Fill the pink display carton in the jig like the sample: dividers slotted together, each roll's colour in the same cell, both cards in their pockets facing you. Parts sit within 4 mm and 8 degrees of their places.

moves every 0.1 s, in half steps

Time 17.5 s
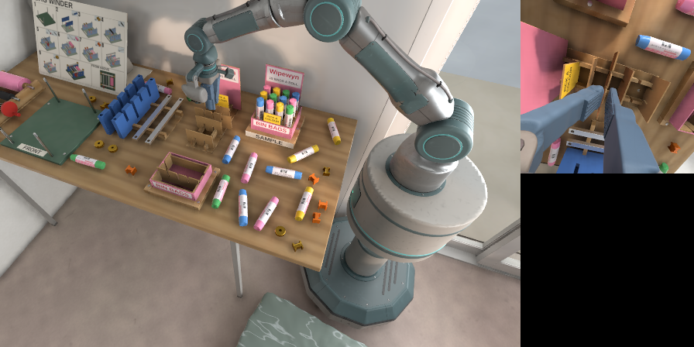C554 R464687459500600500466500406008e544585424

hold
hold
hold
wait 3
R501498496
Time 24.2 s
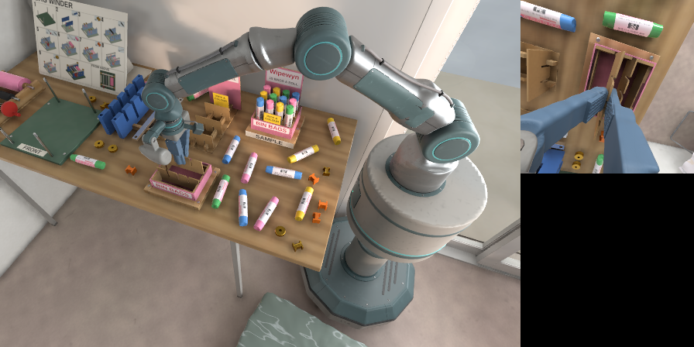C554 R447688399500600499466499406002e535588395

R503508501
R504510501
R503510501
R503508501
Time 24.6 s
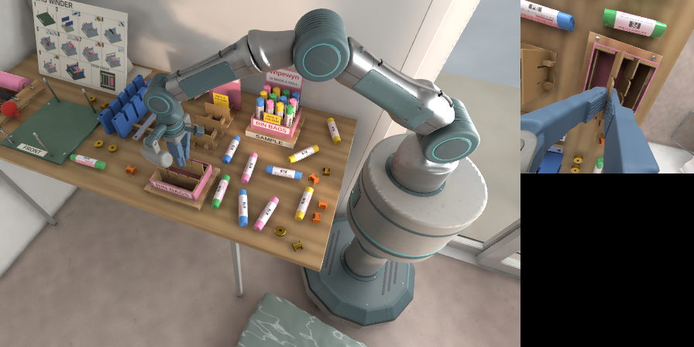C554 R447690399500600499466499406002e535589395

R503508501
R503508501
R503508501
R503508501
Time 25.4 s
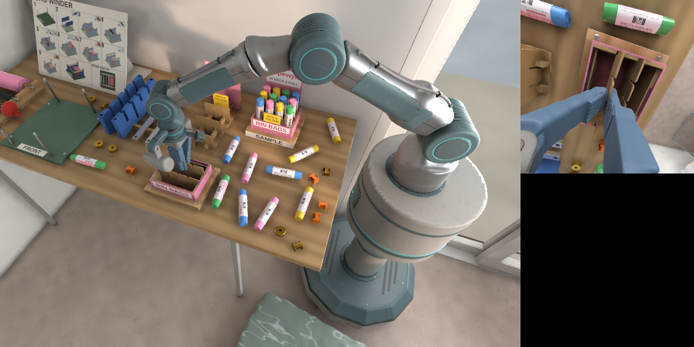C554 R447695399500600499466499406002e534591395

R503510501
R503510501
R503508501
R503508501
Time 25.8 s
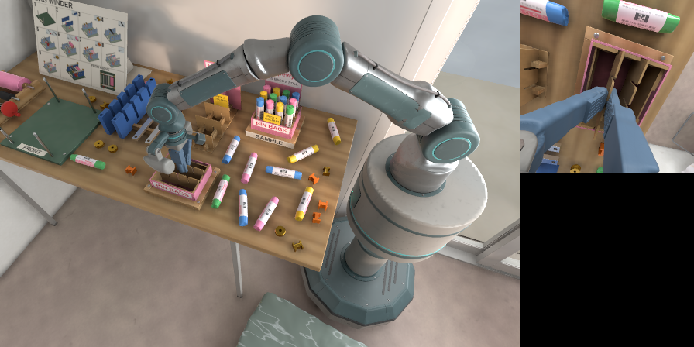C554 R447698399500600499466499406002e533593395

R504508501
R503508501
R503504501
hold
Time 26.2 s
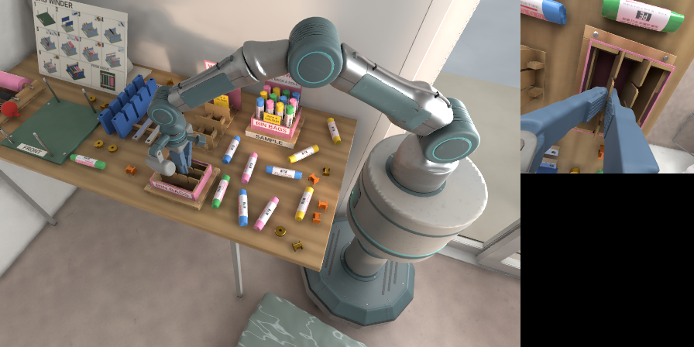C554 R447699399500600499466499406002e533593395

hold
R503498501
hold
hold
hold
R503496501
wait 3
R503496501500500500510
R503496501500500500503
hold
R503498501
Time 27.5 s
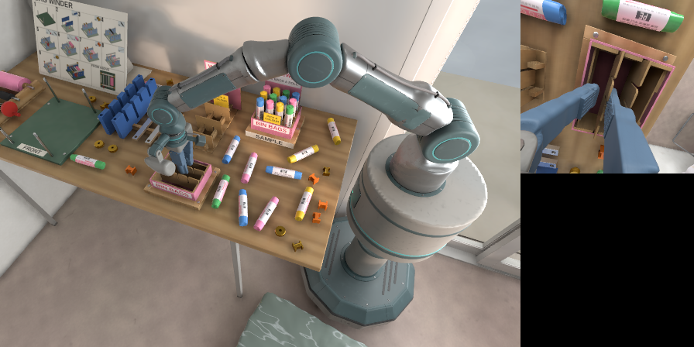C554 R447699399500600499466499406009e533593395

hold
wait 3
R502494499
R502486499
R501464497
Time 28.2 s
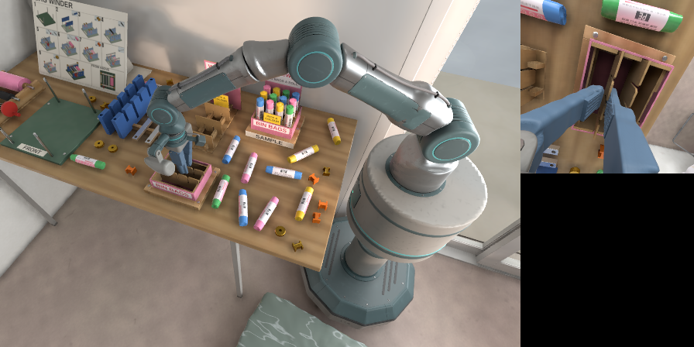C554 R447699399500600499466499406008e533593395

R502446499
R502434510501500502500
R501436527501500504500
R500456553503500508500
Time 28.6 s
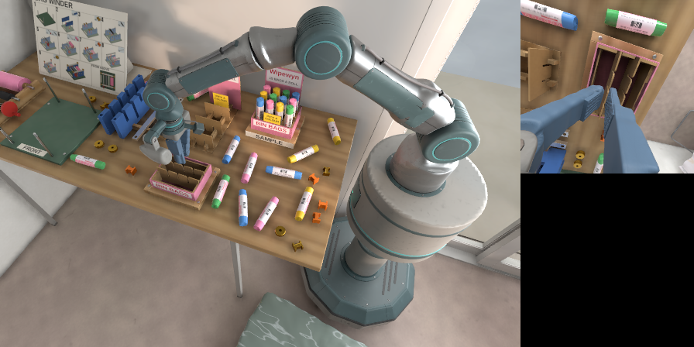C554 R447687401499600500466499406008e536587396

R498480577503500509500
R498498596506500511500
R497504603507500513500
R498506601507498513500
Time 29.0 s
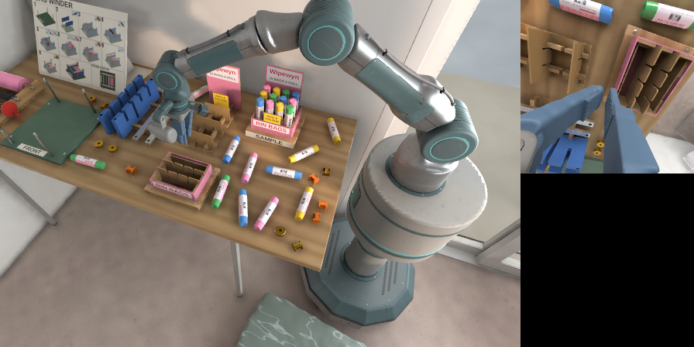C554 R446685420491600503466500406008e539585404

R498504594507498513500
R498504573504500511500
R500502549503500508500
R502498523
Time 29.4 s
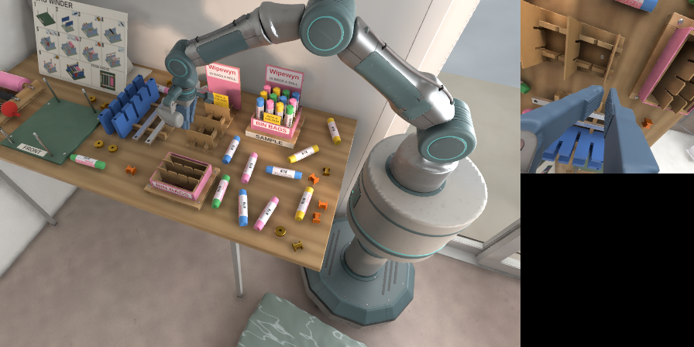C554 R445687436484599505467500406008e540585411

hold
hold
R501498497
hold
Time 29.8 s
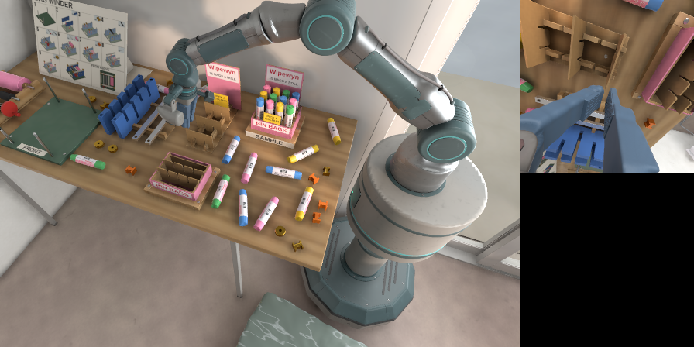C554 R445686437483598506467500406008e540585411

hold
hold
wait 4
R502506499
R502516499500502500500
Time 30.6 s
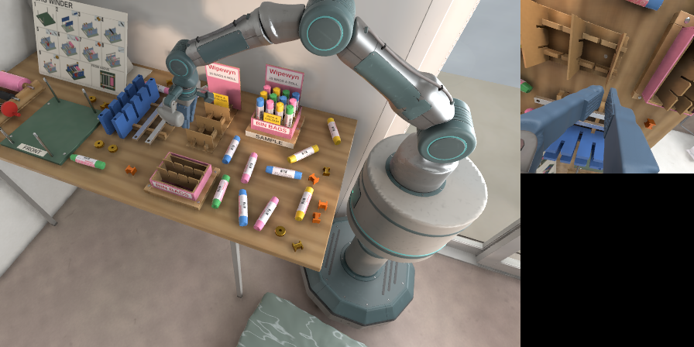C554 R445688436484598506467500406008e540585411

R502528499
R502534499
R502536499
R504532501
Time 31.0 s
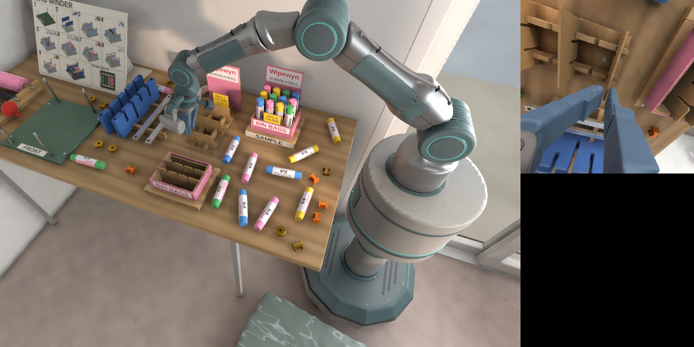C554 R444695436484599506466500406008e538588411

R505520502
R503510503
R503502501
hold
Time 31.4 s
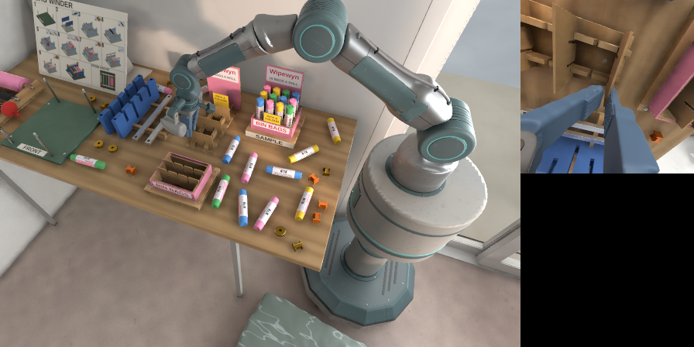C554 R445698437484598506466500406008e537590412

R502498499501500502492
hold
hold
hold
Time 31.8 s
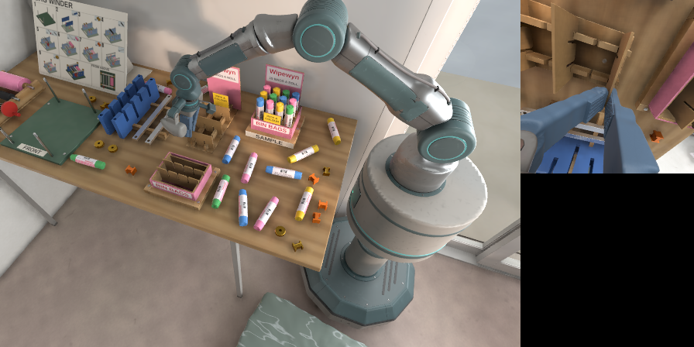C554 R445698437483598506466500406002e537589412

hold
hold
R503486501
R502474499
R502454499500502500500
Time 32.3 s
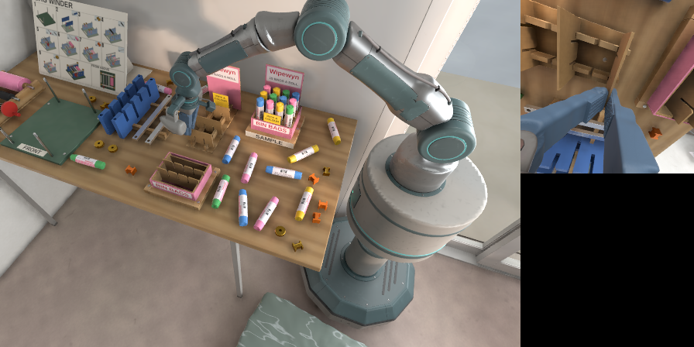C554 R445695437483598506466500406002e538588411

R503440497500504500500
R501438491500514500500
R500450483499526498500
R497468477499538498500
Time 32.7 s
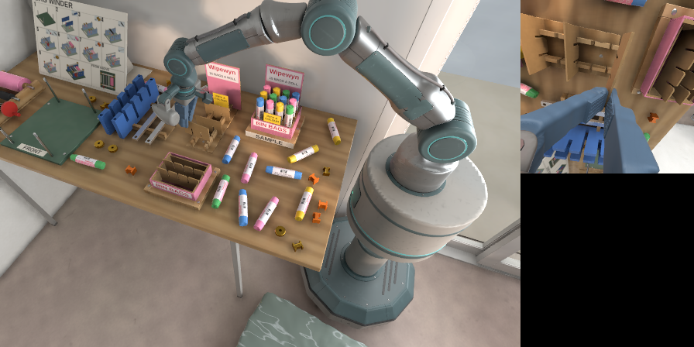C554 R444683434484598508454500411001e540584409

R496482473500546500500
R497490467500552500500
R497488465500554500500
R497488466500554500500
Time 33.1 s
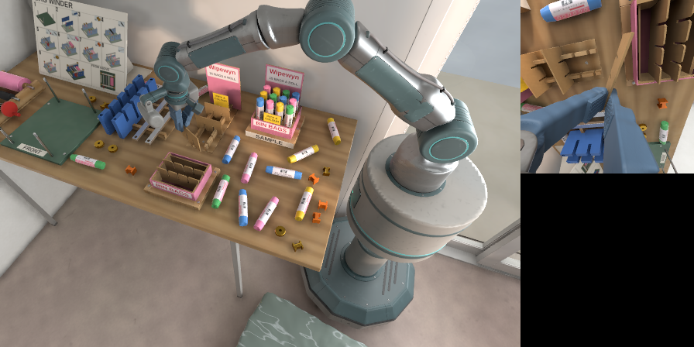C554 R443681427489598513424500435001e539585404

R498488468500554500500
R497490468500554500500
R497492467499554502500
R499494466499554502500
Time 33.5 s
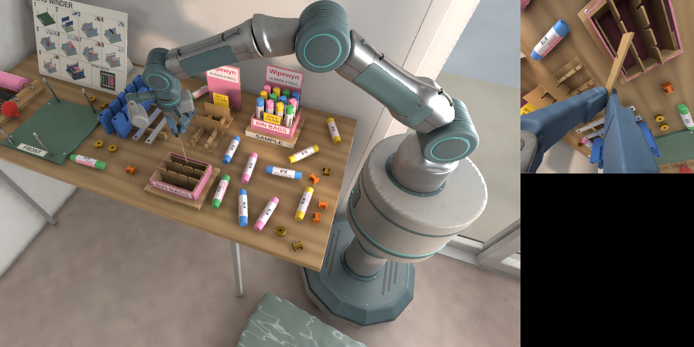C554 R442680420494598516405500470001e536587400

R497494467500554500500
R498496467500554500500
R497498465500554500500
R498498468500552500500
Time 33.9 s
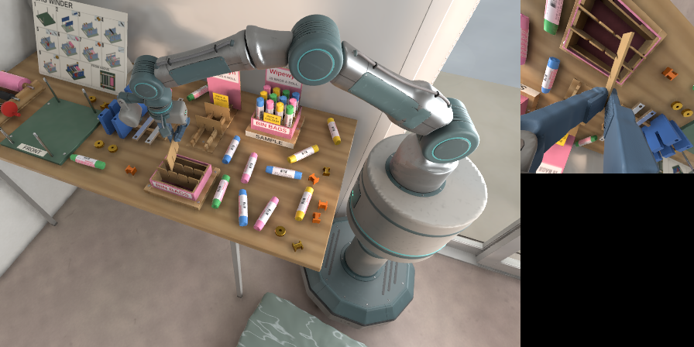C554 R441679413502598518400500510001e533592396

R499498470500548500500
R501498478500536500500
R503498487498524500500
R503498495498512501500
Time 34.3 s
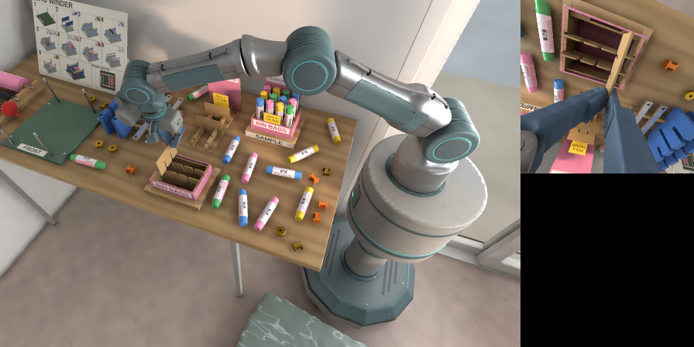C554 R441680409506599516406500533001e530597394

hold
hold
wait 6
R503498503
hold
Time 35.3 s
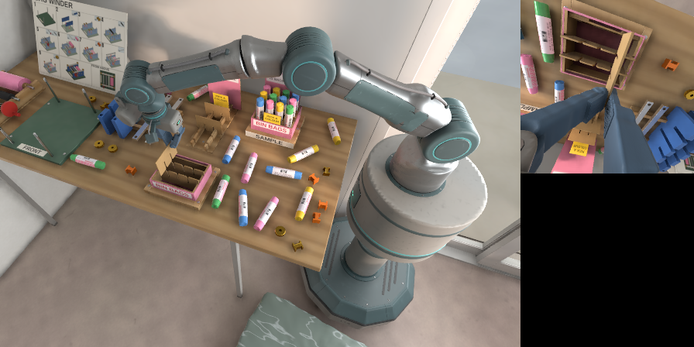C554 R440680409506599516406500533001e530598394

hold
R504496501
hold
hold
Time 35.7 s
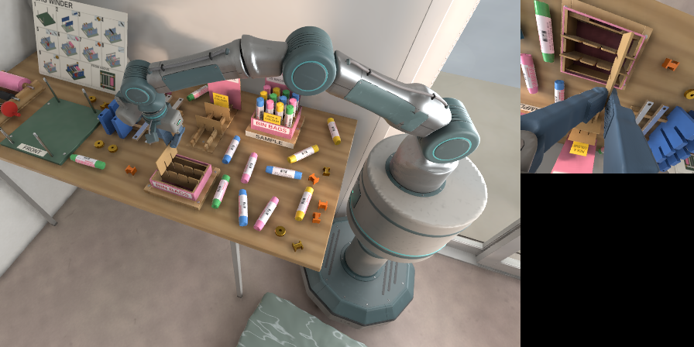C554 R441680409506599516406500533001e530597394

R503502501501500502500
R504506501
R504508501503500503500
R504508501
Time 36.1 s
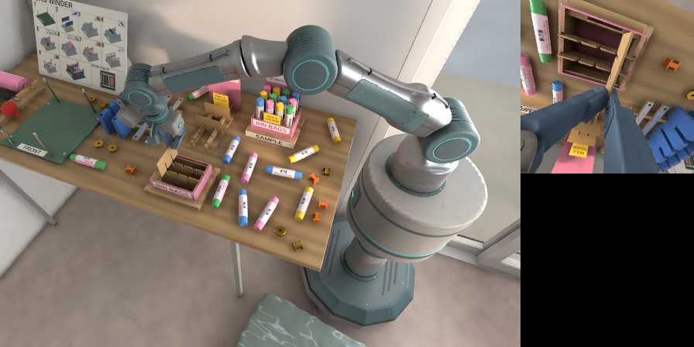C554 R441682409504598518406498533001e531597394

R504508501
R503506501
R503508501
R503508501
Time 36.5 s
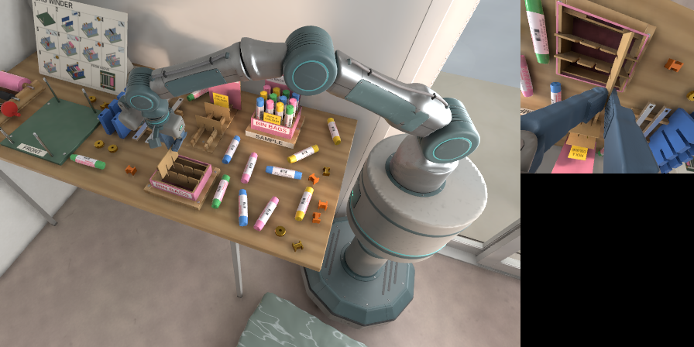C554 R441684409504598518406498533001e531597394

R503508501
R504508501
R504508501
R504508501
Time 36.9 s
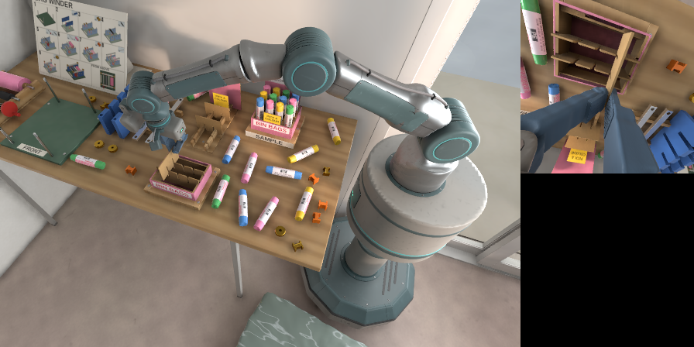C554 R441686409504598518406498533001e530598394

R503508501
R503508501
R503508501
R503508501
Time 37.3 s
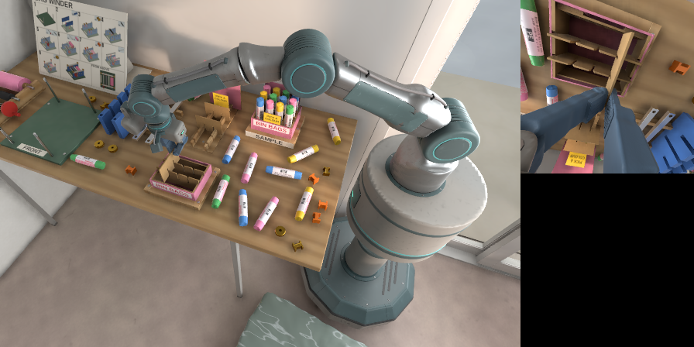C554 R441689409504598518406498533001e530599394

R503508501
R503508501
R504508501
R504508501
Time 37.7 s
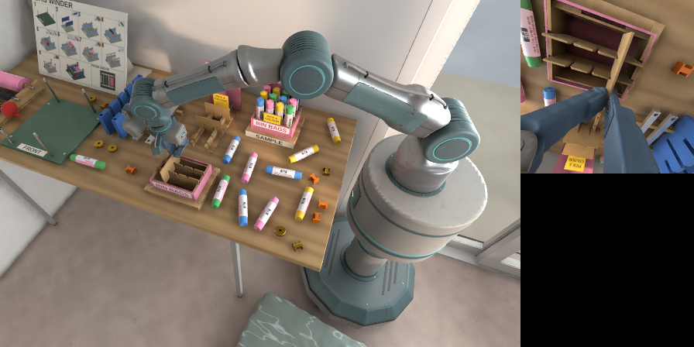C554 R441691409504598518406498533001e529600394

R503506501
R503508501
R503510501
R503508501
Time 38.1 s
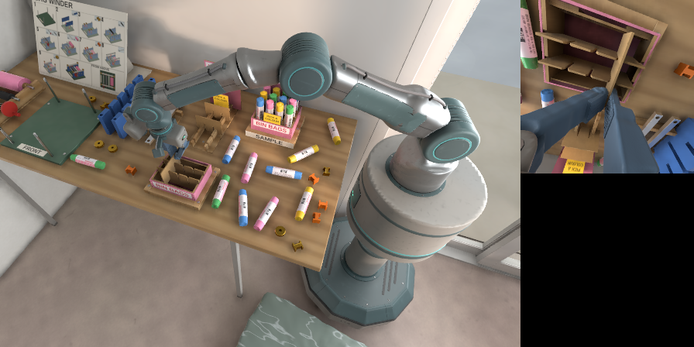C554 R441694409504598518406498533001e529600394

R503508501
R504508501
R504508501
R503508501
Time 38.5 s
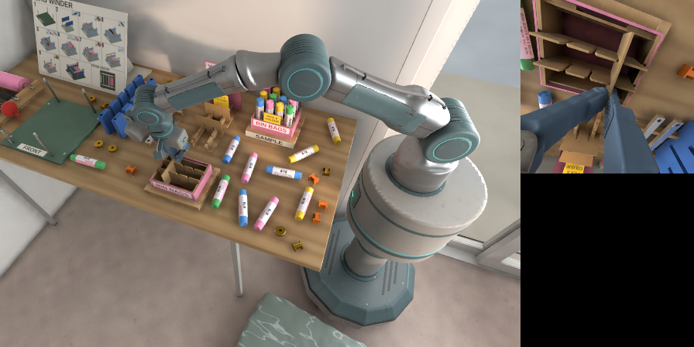C554 R441696409504598518406498533001e529601394

R503508501
R503508501
R503506501
R503510501
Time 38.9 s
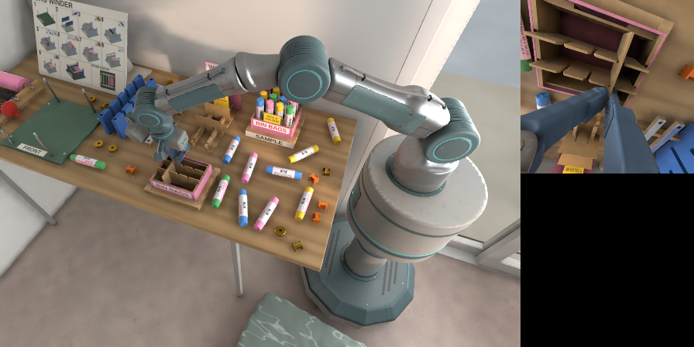C554 R441697409504598518406498533001e528602394

R503498501
hold
hold
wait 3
R504498501498500501510
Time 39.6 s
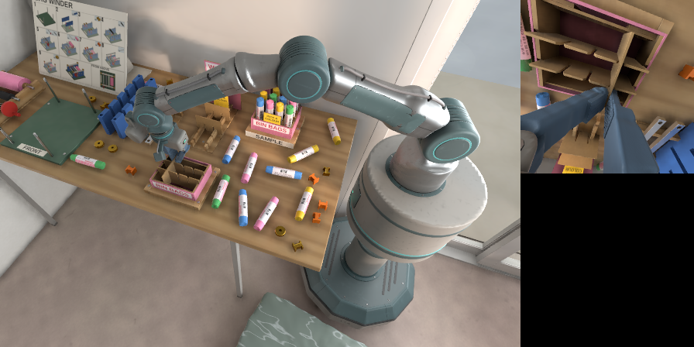C554 R441697409504598518406498533001e528602394

R504498501498500501503
hold
R503498501
hold
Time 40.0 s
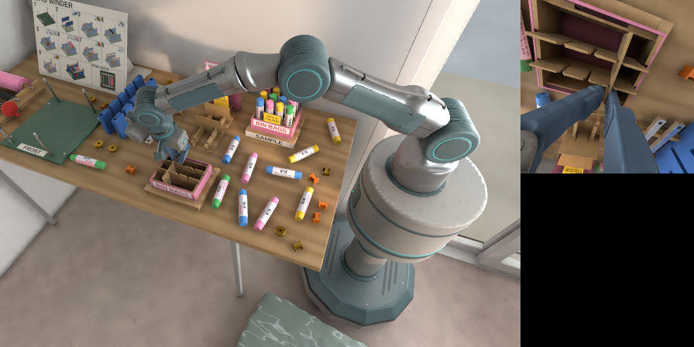C554 R441697409504598517406498533008e528602394

hold
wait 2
R503490501
R501480502
R501456504500502500500
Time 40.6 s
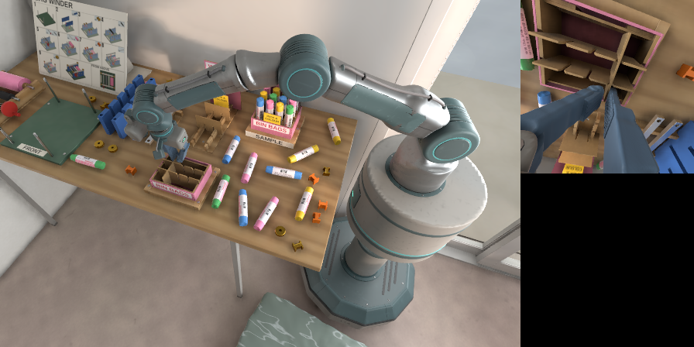C554 R441695409504598517406498533008e528601394

R503436508500506500500
R511430524499516503500
R522440541499526503500
R531458563498540505500
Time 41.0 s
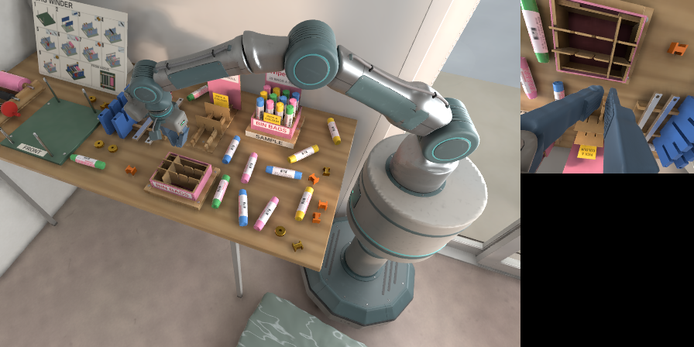C554 R443682415505599516412497547008e532595396

R537474575496550506500
R540482583496556505500
R540482585496556505500
R539482584497556506500
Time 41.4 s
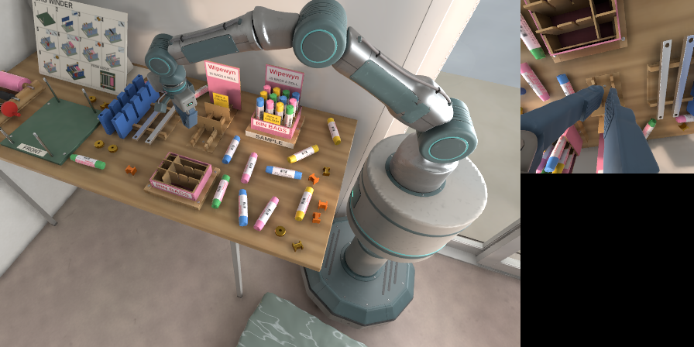C554 R451678432506599511437495578008e536589406

R541482584498556506500
R540482585497556505500
R540482584497556505500
R540484583498556506500
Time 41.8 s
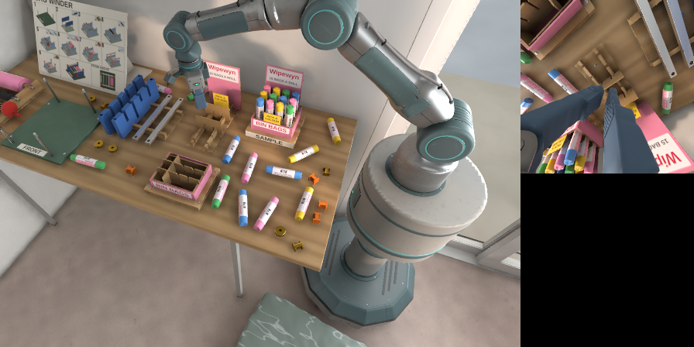C554 R459675450505600505475496597008e542585416

R539484582498554506500
R538488583497554505500
R536494580497554506500
R534512574498550506500
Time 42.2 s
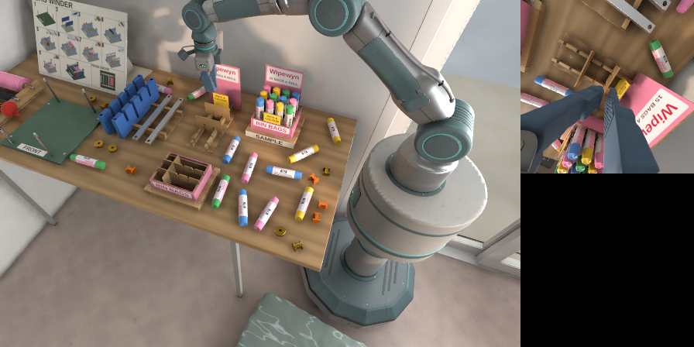C554 R466674468502600502515498599008e547583425

R530530561498542504500
R523538542498530502500
R511534524501518502500
R505518509
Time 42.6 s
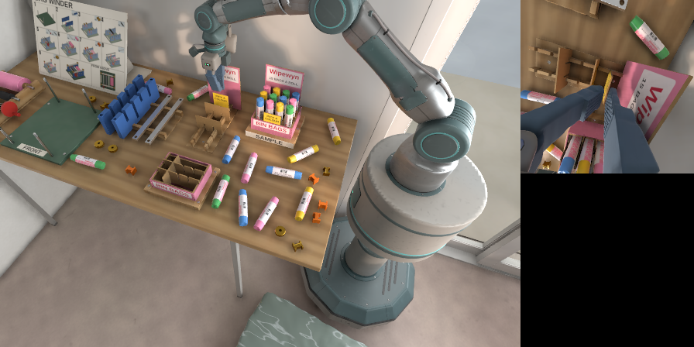C554 R470682476500600500534500594008e548585431

hold
R503496497
hold
hold
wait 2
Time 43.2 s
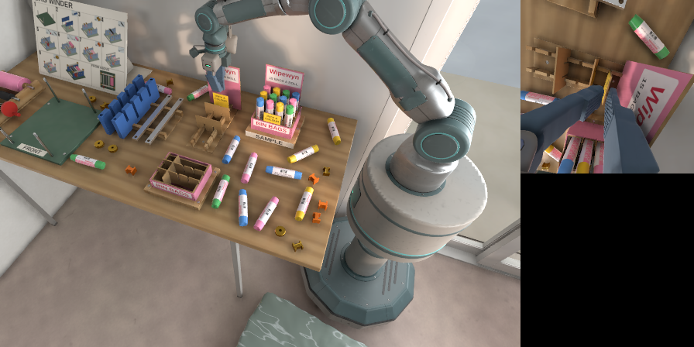C554 R470682476500600501534499594008e548585431

hold
hold
R501496496
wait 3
R504504501
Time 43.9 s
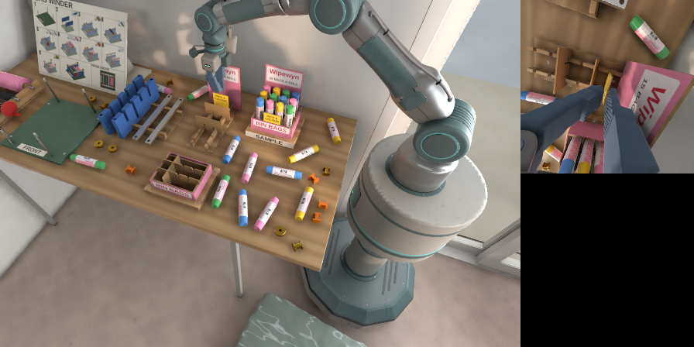C554 R470682476500600501534499594008e548585431

R506510504499500503500
R505524502
R503534501
R503540497
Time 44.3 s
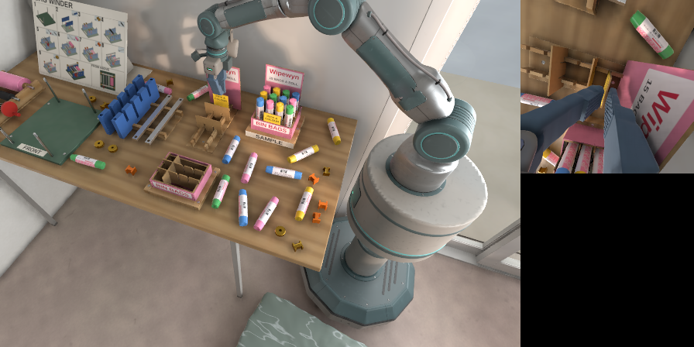C554 R471687477499600500534500594008e548586432

R501538497
R502526495
R501514496
hold
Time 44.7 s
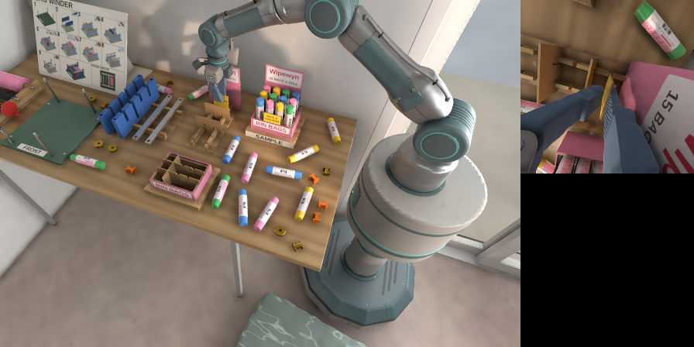C554 R471693476499600500534500594008e546589433

hold
R501498497500500500492
hold
hold
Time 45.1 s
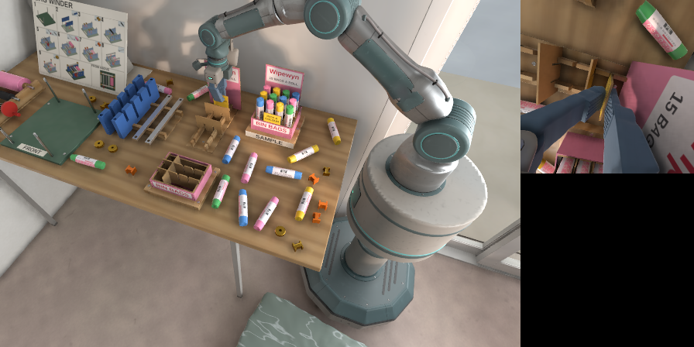C554 R471694476499600500534500594002e546589433

hold
R501496497
hold
hold
R501486497
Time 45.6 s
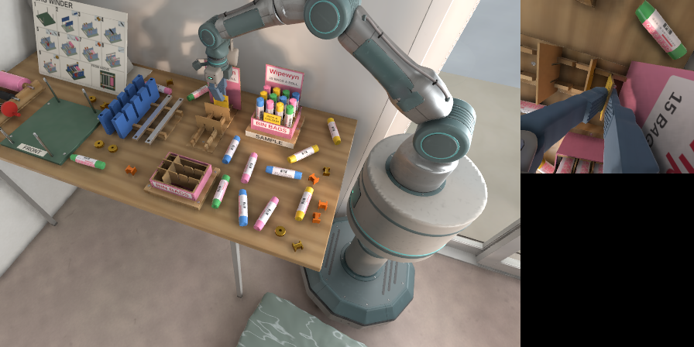C554 R471693476499600500534500594002e546589433

R501472497
R501448497
R501428497
R501414496500496500500
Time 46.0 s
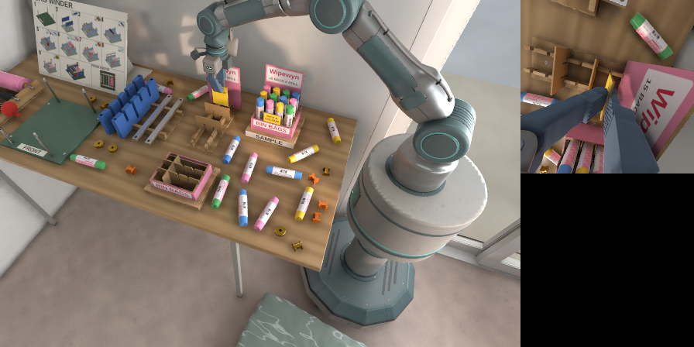C554 R470682476499600500534500594001e548585432

R499416492500488500500
R496434482500472500500
R494458475502454499500
R492482467502438500500
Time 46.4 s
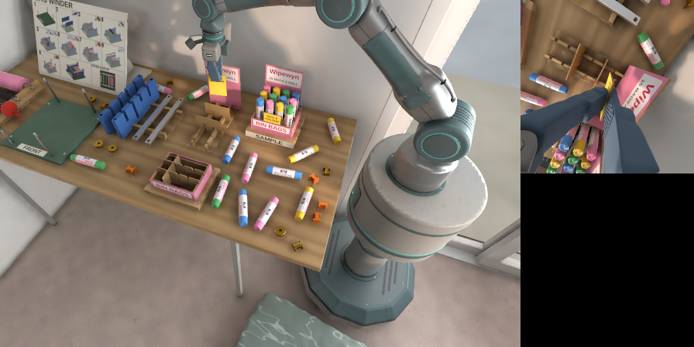C554 R469670472499600501509499600001e551580429

R490494461502430500500
R491500460500428502500
R490500461500426502500
R489500460502426500500
